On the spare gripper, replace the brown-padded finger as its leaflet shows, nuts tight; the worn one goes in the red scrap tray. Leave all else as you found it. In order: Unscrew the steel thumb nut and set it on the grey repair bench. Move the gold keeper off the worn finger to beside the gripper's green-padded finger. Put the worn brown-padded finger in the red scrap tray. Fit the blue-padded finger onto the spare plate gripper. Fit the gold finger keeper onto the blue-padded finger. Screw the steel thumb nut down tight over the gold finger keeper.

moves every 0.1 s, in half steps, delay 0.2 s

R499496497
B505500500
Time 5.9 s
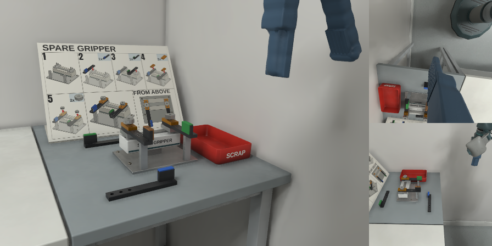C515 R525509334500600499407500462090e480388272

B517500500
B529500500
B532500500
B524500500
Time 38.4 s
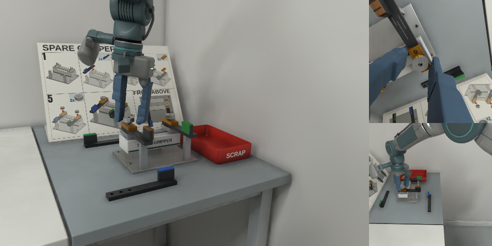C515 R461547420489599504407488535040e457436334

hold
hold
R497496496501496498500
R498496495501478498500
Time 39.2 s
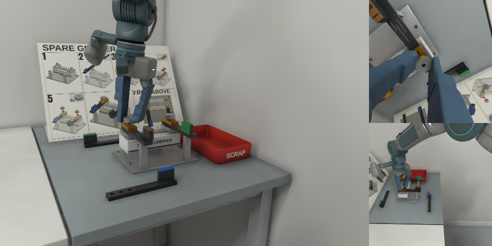C515 R462547419488599502402488517024e458437334

R504496484501384498500
R506496485499384497500
R509496487499386497500
R511496488499384497500
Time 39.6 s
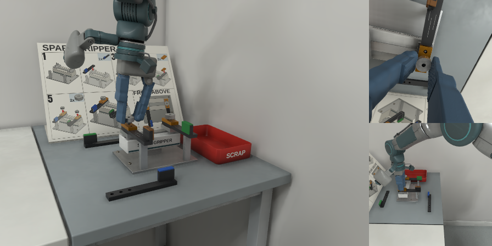C515 R462547416490599493424488437024e458440336

R512496491501384498500
R515496494501384498500
R515496497501384498500
R513496500500386496500
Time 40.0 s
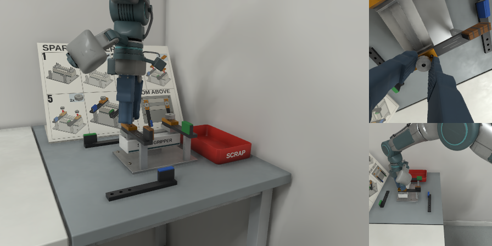C515 R465547415499599488499488401024e456442337

R512496502500386496500
R511496506501384498500
R510496508501388498500
R505496507501412498500
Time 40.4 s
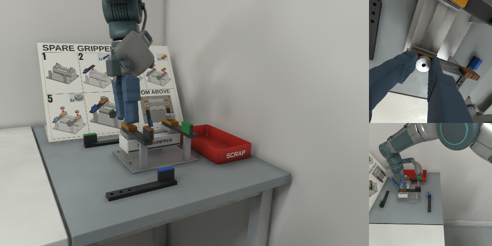C515 R468547416509599492575488435024e454440336

R503494504501442498500
R502490501501472498500
R500484500503490499500
R499480497
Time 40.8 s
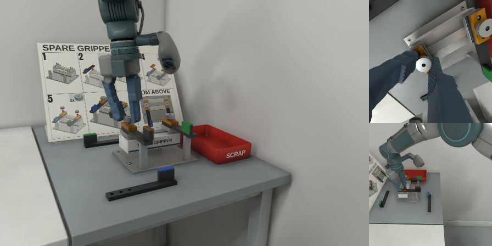C515 R468546417512599497597488477024e453438335

R499480497
R497486496
hold
hold
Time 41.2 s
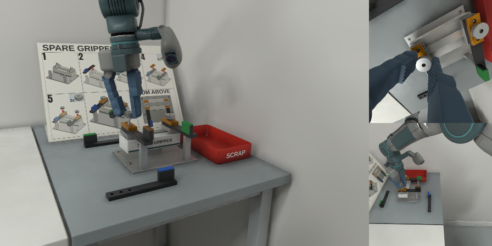C515 R469543418512599498597488478024e453435334

hold
R499476497500502500500
R496462495500506500500
R481474485500524500500
R463508473500548500500
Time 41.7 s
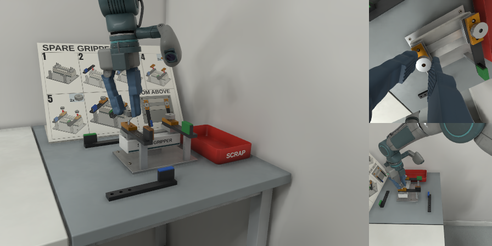C515 R469541418512599498596488477024e453433333

R448538465500568500500
R441558458499578502500
R436568458499584502500
R436568458499586502500
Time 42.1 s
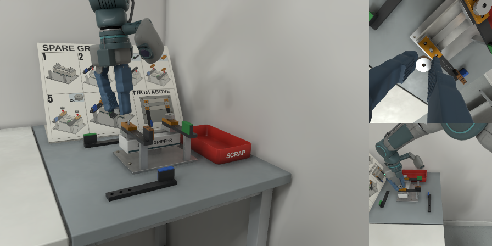C515 R460545412511599493580488441024e449433334

R438568459499582502500
R443564462501574503500
R464556474501550503500
R484544487499522502500
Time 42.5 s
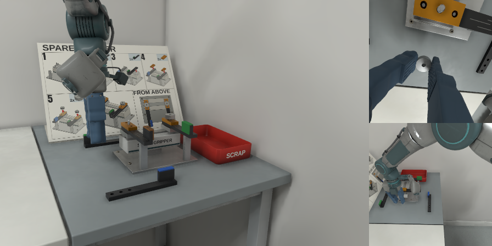C515 R447560404505599488531488406024e444438336

R496528495499506502500
R499516497
R499504497
R499500497503500499512
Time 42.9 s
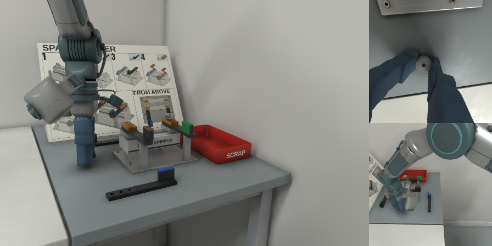C515 R443569402502599487515487402024e444443338

hold
hold
hold
hold
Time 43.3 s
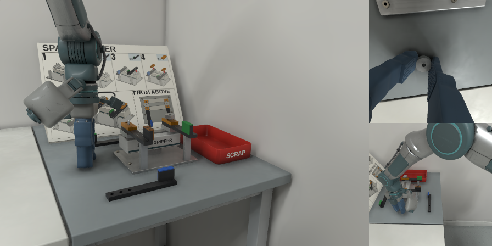C515 R443570402502599489515488402035e443443337

hold
R500482496
R501464494500502500500
R505444496500510500500
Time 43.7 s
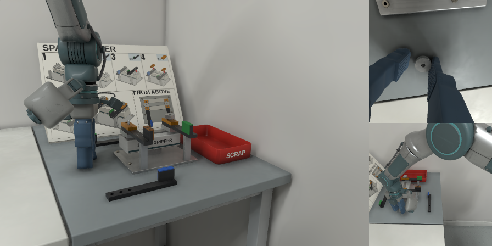C515 R443569402502599488515488402036e443442337

R510434503497520501500
R521428516497542501500
R532432524496562503494
R540432531496574503500
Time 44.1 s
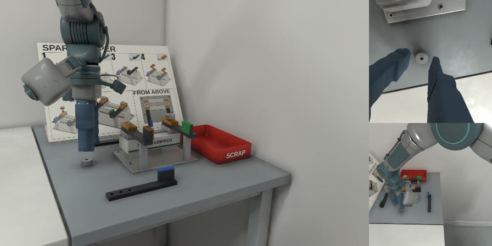C515 R446556403500599487498487401036e446435335

R544432533494580503500
R542432532494580503500
R540438531496578503500
R535452528497568501500
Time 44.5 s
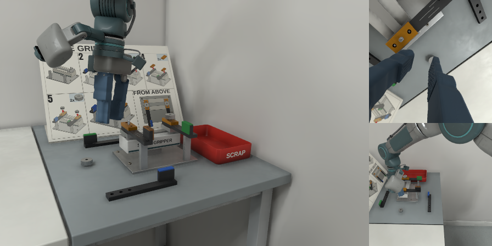C515 R455542411490599486444483419030e454435334

R527474522497554501500
R516504513499534502500
R509526505500518500500
R503534499
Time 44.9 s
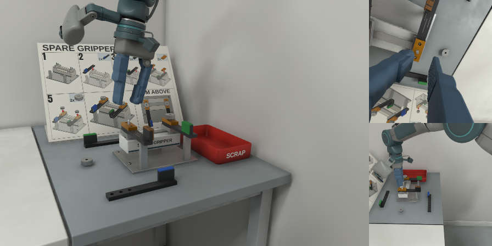C515 R461537416484598490417481448030e459438335

R499532497
R497520496
R497504496502500501500
hold
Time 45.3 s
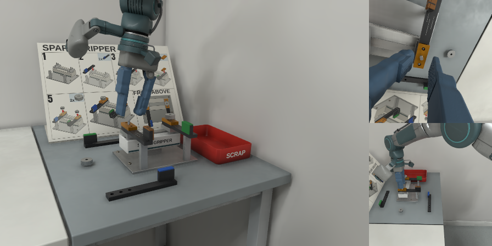C515 R462544416484598490415481451030e459442336

hold
R499518497
R500538496
R502538496
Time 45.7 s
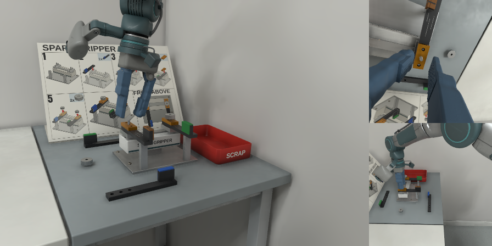C515 R462545416484598491415481451030e459442336

R503522499
R503506499
hold
hold
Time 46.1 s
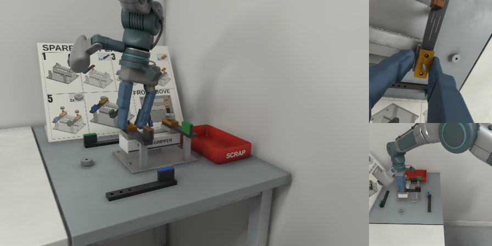C515 R462551417483598490415481451030e460446338

R499496497500500500484
hold
hold
hold
hold
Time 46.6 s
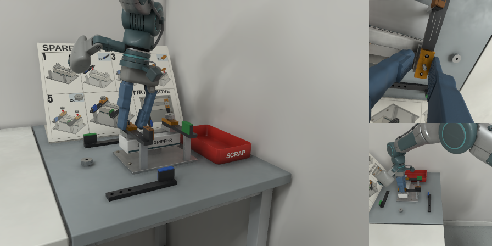C515 R462551417483598490415481450024e460446338

hold
R497498496500500500492
hold
hold
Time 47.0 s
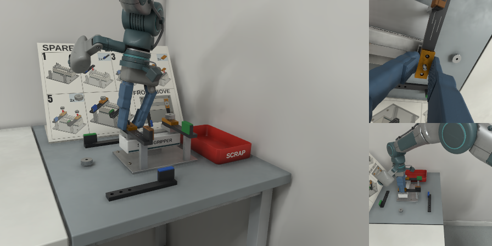C515 R463551417483598490415481451020e460446338

R499484497
R499470497
R500458496501502498500
R502458496500506500500
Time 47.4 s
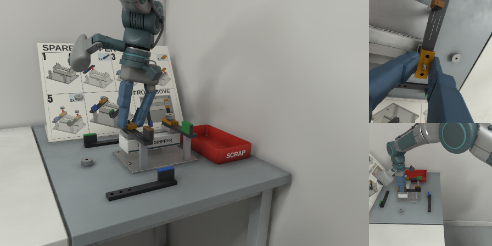C515 R462548417483598490415481451020e460445337

R504464502500518500500
R508474507500534500500
R513484509500552500500
R518494512502566501500
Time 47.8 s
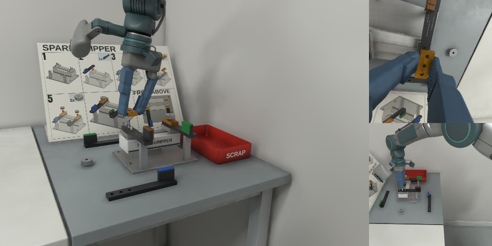C515 R463542418483598492409481463020e461441336

R521504516502574501500
R522506519502580501500
R522506519502584501500
R524504518502584501500
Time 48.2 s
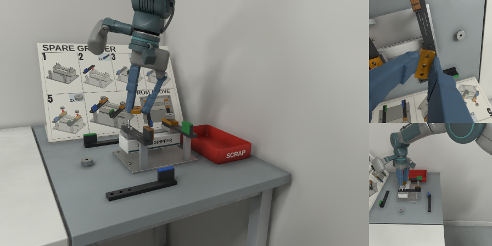C515 R468542422481598502403481515020e464439335

R524504518500584500500
R524508518500582500500
R519516515501568498500
R515522510501552498500
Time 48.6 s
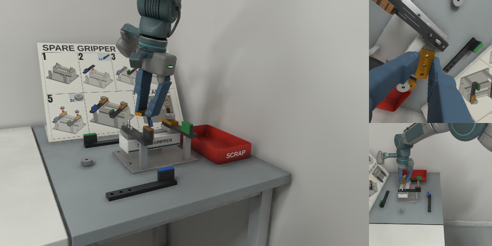C515 R473544426485598513431480569020e465438334

R507530504501530498500
R503532499
R500520496
hold
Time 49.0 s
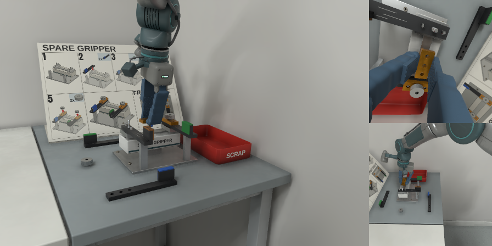C515 R476551428490598516450481584020e465442335

hold
hold
R497506496
R497516496499502502500
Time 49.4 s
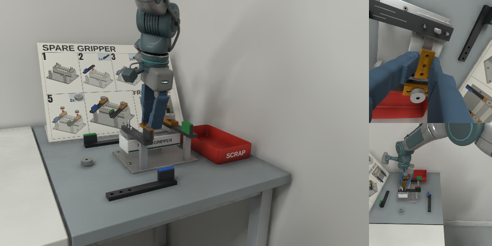C515 R476552428490598517450481584020e465442335

R497516496
R499510497
R499502497
R499498497500500500510
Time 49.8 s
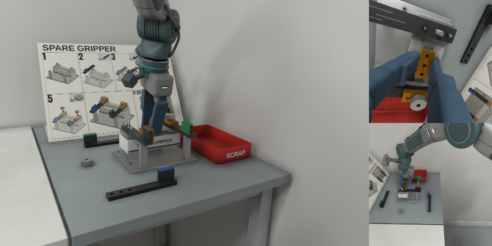C515 R476556428489598516451481585020e465444336

R499498497500500500507
hold
hold
hold
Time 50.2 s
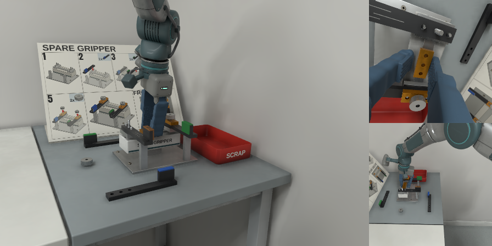C515 R476556428490598516451481585027e465445336

hold
R497482496503498499500
R497468496504492497500
R498462483510472494500
R500472466517452489500
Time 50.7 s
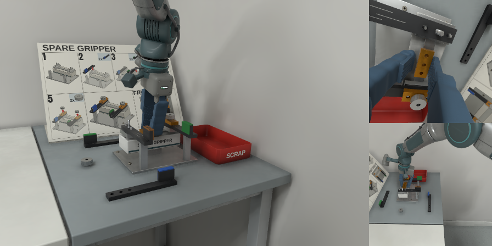C515 R475553428490598517449480583028e465442335

R503472456521444486500
R502474455519442485500
R502476455519442485500
R502476455519442485500
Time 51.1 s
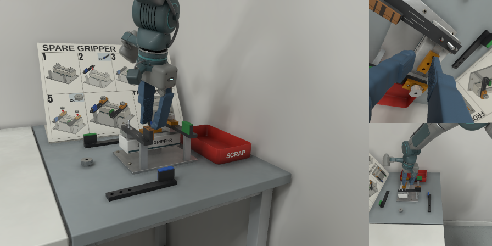C515 R476547420490596527419476554028e465427329

R503474456521442486500
R501476457521442486500
R501478457520442484500
R500476454520440484500
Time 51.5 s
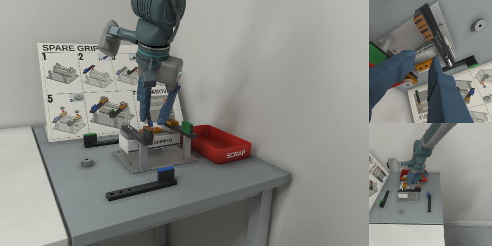C515 R476543411486592537403480511028e467417321

R500474454519440485500
R501478457519442485500
R498488462516450488500
R497496469514460492500
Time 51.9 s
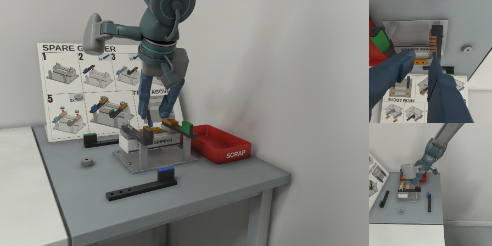C515 R477538402479588543406493467028e470410315

R499498481507476495500
R500498491
hold
hold
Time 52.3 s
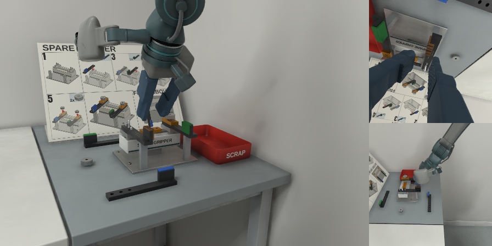C515 R477538398474586544414500449028e472409313

R496518495500500500494
R495536497
R496542498
R498536499
